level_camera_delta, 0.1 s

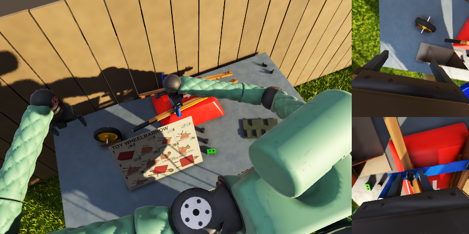R -87 1146 725, 0 100 0, -39 0 92, 42. L -520 900 483, 0 100 0, 94 0 35, 110. Base. Camera 1303, -7 87 50, 100 8 0

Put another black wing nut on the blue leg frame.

R500499500500498500502 L500500500500500500500
